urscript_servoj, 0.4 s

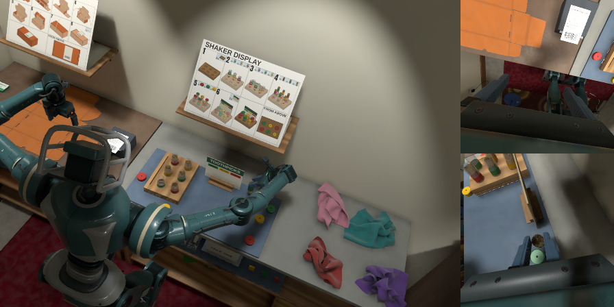R joints 84 47 -94 31 -47 90 -104, 564 -419 113, 6 62 -78, 100 -9 0, 25. L joints 115 79 -83 117 -71 115 -137, 332 361 302, 0 0 -100, 0 -100 0, 110. Torso joints 329. Base. Camera -507 -572 1566, 62 16 -77, 39 -91 12
servoj([1.4597, 0.8265, -1.6460, 0.5417, -0.8199, 1.5759, -1.8191]) # right
rq_move(197) # right
servoj([1.9988, 1.3803, -1.4560, 2.0427, -1.2316, 2.0012, -2.3987]) # left
rq_move(0) # left
set_torso([0.329])
set_base([0.000, 0.000, 0.0000])

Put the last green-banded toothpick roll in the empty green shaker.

servoj([1.5016, 1.0611, -1.6437, 1.0543, -0.8550, 1.4149, -1.5930]) # right
rq_move(210) # right
